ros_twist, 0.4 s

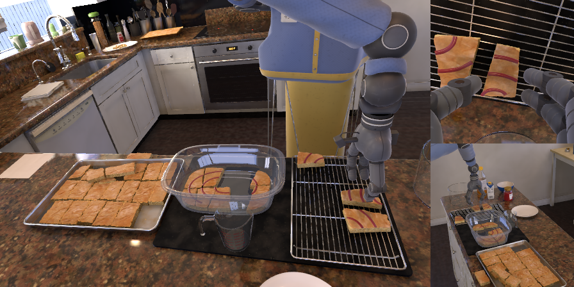R 620 292 84, -1 0 -100, -91 -42 1, 53, tips 0 -39 177, 15 37 178, -15 37 178. Base. Camera 1229 298 615, -67 -49 -55, -50 85 -15

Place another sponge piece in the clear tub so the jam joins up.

twist: {linear: {x: -0.001, y: -0.002, z: -0.012}, angular: {x: 0.01, y: 0.01, z: 0.03}}
gripper: {position: 0.053}
thumb: {thumb_x: 0.000, thumb_y: 0.000, thumb_z: 0.000}
index: {index_x: 0.000, index_y: 0.000, index_z: 0.000}
middle: {middle_x: 0.000, middle_y: 0.000, middle_z: 0.000}
cmd_vel: {linear: {x: 0.000, y: 0.000}, angular: {z: 0.000}}
